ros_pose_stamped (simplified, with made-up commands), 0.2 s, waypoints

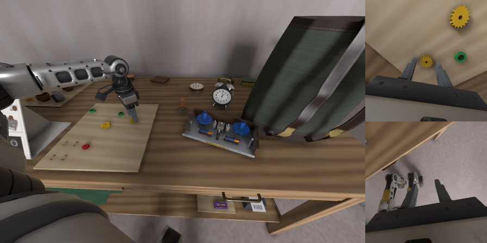R 329 -290 946, 0 0 -100, 16 -99 0, 44. L 411 434 819, 0 0 -100, 44 90 0, 47. Base. Head 27 41. Camera 115 38 1171, 67 34 -66, 45 -89 0
right_pose: {position: {x: 0.3292, y: -0.2905, z: 0.9461}, orientation: {x: -0.997, y: -0.080, z: 0.002, w: 0.000}}
right_gripper: {position: 0.0436}
left_pose: {position: {x: 0.4112, y: 0.4342, z: 0.8189}, orientation: {x: 0.226, y: 0.974, z: -0.002, w: 0.001}}
left_gripper: {position: 0.0471}
base: {forward: 0.0000, left: 0.0000, turn_left: 0.000}
head: {pan: 0.471, tilt: 0.715}

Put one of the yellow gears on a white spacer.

right_pose: {position: {x: 0.3291, y: -0.2905, z: 0.9461}, orientation: {x: -0.997, y: -0.080, z: 0.002, w: 0.000}}
right_gripper: {position: 0.0441}
left_pose: {position: {x: 0.4121, y: 0.4347, z: 0.8067}, orientation: {x: 0.226, y: 0.974, z: -0.002, w: 0.001}}
head: {pan: 0.469, tilt: 0.715}
